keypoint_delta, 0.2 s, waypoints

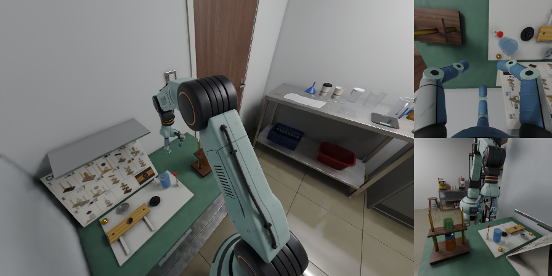R -184 513 546, 0 100 0, -96 0 -28, 59, tips 0 -38 147, 33 19 147, -32 19 147. Base. Camera 781, 0 64 77, 100 0 0

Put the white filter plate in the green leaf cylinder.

R465537483503499505497499495t500500500i500499500m500500500
